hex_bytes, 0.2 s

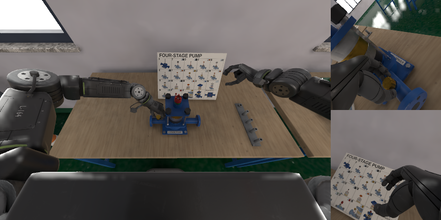R 282 346 394, -50 81 30, 0 -34 94, 38, tips 13 14 104, 20 65 105, 5 64 105, -8 34 55, -17 33 50. L -44 550 307, -2 100 0, -97 -2 23, 26, tips 14 -22 104, 20 -60 106, 5 -60 106, -8 -34 50, -18 -34 45. Base. Head 0 57. Camera 1438, 0 84 54, 100 0 0

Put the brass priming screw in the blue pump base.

8008008008008008008628008008008008008008008008008008008008008008007FF7FB8057F68065599817F58187FF80080080080080080080080081980B80D825800800800800800
